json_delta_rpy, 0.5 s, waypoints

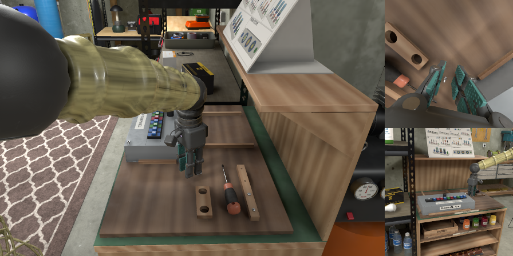R 751 -268 56, 2 1 -100, -9 100 0, 25. Camera 472 -844 558, 38 77 -50, 90 -44 1

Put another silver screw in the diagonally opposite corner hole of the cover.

{"arm": {"position": {"x": 2.9, "y": -0.8, "z": -23.7}, "rotation": {"roll": -0.3, "pitch": -0.3, "yaw": -1.0}}}
